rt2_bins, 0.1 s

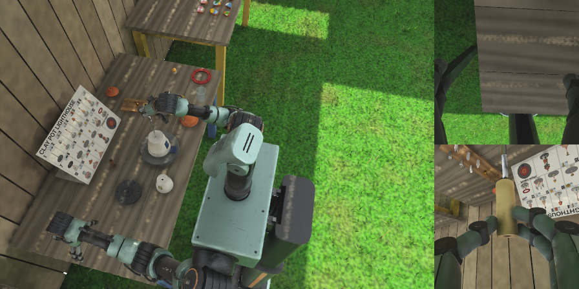R 522 -406 392, 61 -34 -72, 49 87 1, 15, tips 0 -17 145, 12 14 146, -12 16 147. L 601 158 212, 0 0 -100, 0 -100 0, 126, tips 0 75 145, 12 -74 147, -12 -74 147. Base. Camera 38 290 1444, 12 -48 -87, -97 -24 0

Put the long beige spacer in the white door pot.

0 128 128 126 128 128 128 254 128 128 128 128 128 128 128 128 128 128 128 128 128 128 128 0 128 128 128 128 128 128 128 128 128 128 128 128
